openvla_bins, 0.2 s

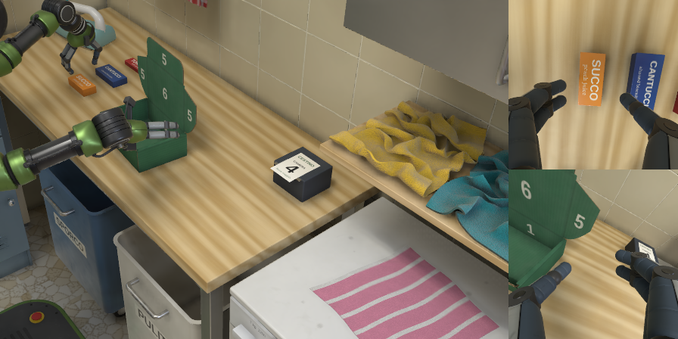R -233 -96 1646, 62 -4 78, 78 -6 -62, 59, tips 0 -38 145, 12 37 146, -12 38 146. L -562 -343 2087, -17 68 72, 77 -36 52, 71, tips 0 45 145, 12 -43 146, -12 -44 147. Base. Camera 1102, 3 -80 -60

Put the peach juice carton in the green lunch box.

128 128 128 128 128 128 119 128 128 128 128 128 128 128 128 128 122 140 141 129 127 125 144 128 128 128 128 128 128 128 128 128 128 128 128
